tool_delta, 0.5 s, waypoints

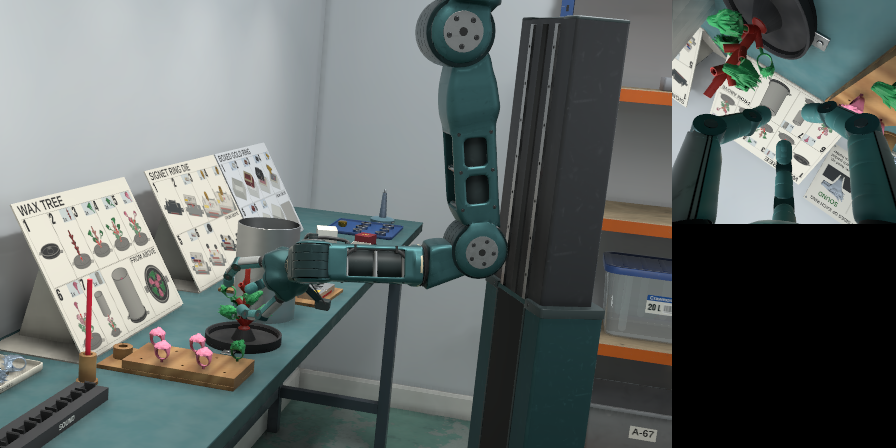R -132 443 1614, -69 51 52, -53 13 -84, 39, tips 0 -24 153, 25 15 152, -27 15 153. Base. Camera 570, 2 19 98, 100 -8 0

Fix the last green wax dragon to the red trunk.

R505535496500479586501i500500500m500500500 B500500500
